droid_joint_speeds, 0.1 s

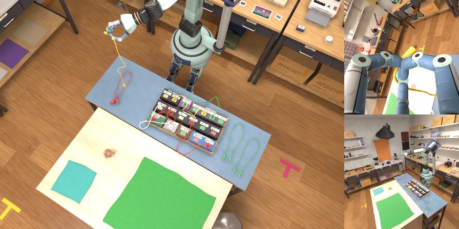R joints 9 -14 96 124 -36 56, 494 -199 570, 72 -62 -32, -33 11 -94, 0, tips 0 -7 133, 5 4 130, -7 8 134. Torso joints 255. Base. Camera 1081 503 1626, -34 -18 -92, -52 85 2

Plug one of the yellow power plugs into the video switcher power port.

[0.00, 0.00, 0.00, 0.00, 0.00, 0.00, 0.92, 0.000, 0.000, 0.000, 0.000, 0.000, 0.000, 0.000, 0.000, 0.000, 0.000, 0.000, 0.000, 0.00]
